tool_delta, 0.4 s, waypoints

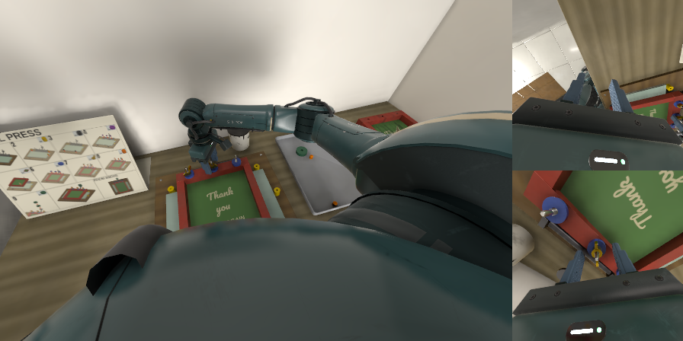R -159 472 383, 1 100 1, -22 1 -98, 52. L -449 328 -7, 0 100 -1, 24 1 97, 45. Base. Head -31 53. Camera 1365, 0 80 60, 100 0 0

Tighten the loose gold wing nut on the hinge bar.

R501501500501500394500 L500500500 B500500500
